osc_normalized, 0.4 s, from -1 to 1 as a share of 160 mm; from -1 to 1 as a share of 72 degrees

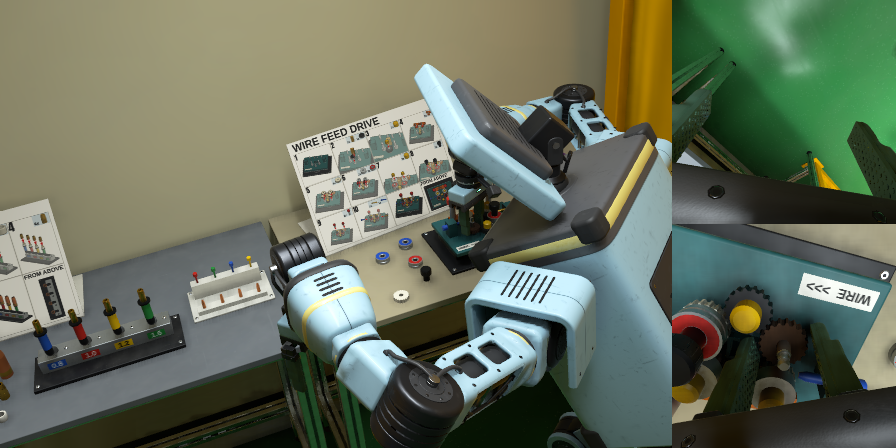R 407 -264 75, 0 0 -100, 22 97 0, 42. L 373 421 248, 0 0 -100, 0 100 0, 110. Base. Camera -249 1123 1118, 51 -67 -54, -84 -53 -14

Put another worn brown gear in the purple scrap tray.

[0.001, 0.000, -0.003, 0.001, 0.004, 0.000, 1.00, 0.000, 0.000, 0.000, 0.000, 0.000, 0.000, -1.00, 0.000, 0.000, 0.000]
